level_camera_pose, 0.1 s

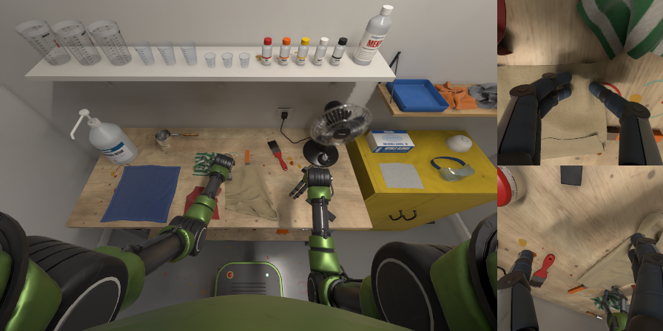R 249 815 405, -17 98 14, -56 2 -83, 126, tips 0 -75 146, 12 74 147, -12 74 147. L -111 919 514, 0 100 0, -1 0 100, 23, tips 0 21 145, 12 -20 146, -12 -19 146. Base. Head 0 58. Camera 1836, 0 85 53, 100 0 0
R562704351483598514444502417126t500500500i500500500m500500500 L472730378500600500499500600023t500500500i500500500m500500500 B500500500 E500500

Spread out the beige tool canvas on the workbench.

Ri500499500m500499500 L472731378500600500499500600016t500496500i500504500m500504500
